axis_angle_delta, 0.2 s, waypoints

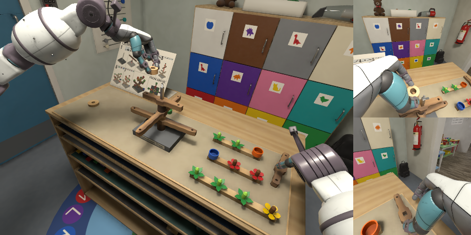R 855 -462 77, 43 30 -85, 57 -82 0, 40, tips 21 16 153, 22 100 155, 9 54 93. L 825 119 320, -3 -53 -85, -100 6 0, 17, tips 21 -31 153, 23 -81 155, 9 -56 79. Base. Camera 277 -255 572, 73 34 -59, 46 -88 7

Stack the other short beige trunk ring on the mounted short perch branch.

right position: 0.0 0.1 0.1; gripper: 4.0; thumb: 0.0 0.0 0.0; index: 0.0 0.0 0.0; middle: 0.0 0.0 -0.1
left position: 0.1 -4.5 -2.0; rotation: -0.67 -0.74 0.09 0.2; gripper: 0.2; thumb: 0.1 -1.0 -0.2; index: 0.1 0.9 -0.3; middle: 0.0 0.1 0.1
base: 0.0 0.0 0.0
